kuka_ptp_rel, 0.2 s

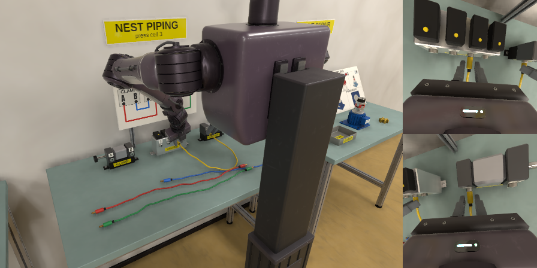R joints 56 52 -87 89 -33 -19 -65, 562 -206 65, 43 23 -87, 0 -97 -26, 22. L joints 81 12 -124 80 -29 -23 -23, 560 -17 66, 45 -23 -86, 0 -97 26, 22. Torso joints 895. Base. Camera -472 514 702, 75 -48 -46, -54 -84 1

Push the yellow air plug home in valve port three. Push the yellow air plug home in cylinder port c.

R: PTP_REL {A1 0.03, A2 -0.27, A3 0.00, A4 -0.44, A5 -0.06, A6 0.16, A7 -0.05}
L: PTP_REL {A1 -0.09, A2 -0.12, A3 0.01, A4 -0.38, A5 0.02, A6 0.26, A7 -0.09}
L: GRIP(24.3)
SET_base({forward -0.4, left 0.0, turn_left -0.01})
